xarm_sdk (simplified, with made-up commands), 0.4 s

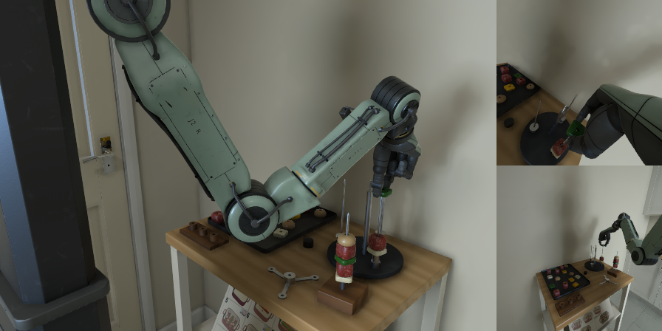R 585 -177 232, -2 16 -99, 99 11 0, 19, tips 20 28 149, 20 79 150, 8 53 80, -13 50 71. Base. Camera -253 -614 584, 65 69 -32, 73 -69 -1
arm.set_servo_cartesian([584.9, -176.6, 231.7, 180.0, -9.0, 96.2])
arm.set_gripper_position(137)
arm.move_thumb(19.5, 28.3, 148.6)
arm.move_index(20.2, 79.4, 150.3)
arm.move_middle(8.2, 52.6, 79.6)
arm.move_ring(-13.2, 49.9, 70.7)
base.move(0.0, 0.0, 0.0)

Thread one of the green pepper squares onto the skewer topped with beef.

arm.set_servo_cartesian([584.7, -177.0, 175.0, 180.0, -13.2, 96.3])
arm.set_gripper_position(76)
arm.move_thumb(19.9, 33.7, 147.5)
arm.move_index(21.3, 73.5, 148.8)
arm.move_middle(8.2, 52.8, 79.3)
arm.move_ring(-13.2, 50.2, 70.6)
base.move(0.1, 0.0, 0.0)
